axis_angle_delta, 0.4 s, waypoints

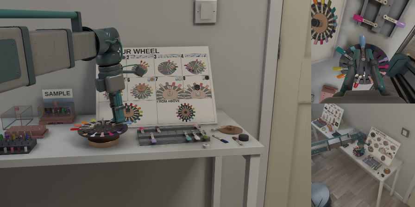R 671 -286 73, 6 -13 -99, -91 -42 0, 13. Base. Camera -156 -327 323, 96 -9 -25, -9 -100 -1

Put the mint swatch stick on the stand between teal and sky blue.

position: -1.1 -6.4 2.3; rotation: 0.08 0.01 -1.00 31.2
